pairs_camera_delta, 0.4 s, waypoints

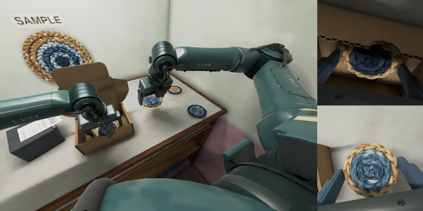R -29 -31 466, -21 46 86, 86 -33 38, 94. L -218 94 451, -14 55 82, -87 33 -37, 103. Base. Camera 396, 0 -75 -66

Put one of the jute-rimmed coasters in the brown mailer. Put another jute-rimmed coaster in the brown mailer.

R: position x=+0 y=+0 z=+0 rotation rx=-0.3 ry=-0.1 rz=-0.1 grip=-4 | L: position x=+0 y=-5 z=-6 rotation rx=+0.0 ry=+0.1 rz=-0.6 grip=+4 | base forward=-1 left=+0 turn_left=+0.0
